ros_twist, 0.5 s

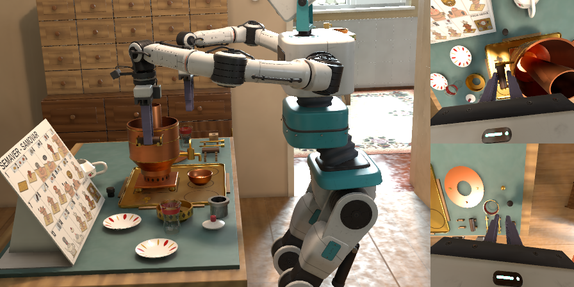R 462 -359 166, 1 0 -100, -17 -99 0, 19. L 561 203 202, 0 0 -100, -2 -100 0, 26. Base. Camera 353 1909 675, 1 -96 -28, -100 0 -4

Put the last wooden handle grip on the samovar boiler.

right_twist: {linear: {x: -0.045, y: 0.086, z: -0.047}, angular: {x: 0.00, y: 0.00, z: 0.10}}
right_gripper: {position: 0.030}
left_twist: {linear: {x: 0.000, y: 0.001, z: 0.065}, angular: {x: 0.00, y: 0.00, z: 0.00}}
left_gripper: {position: 0.026}
cmd_vel: {linear: {x: 0.000, y: 0.000}, angular: {z: 0.000}}
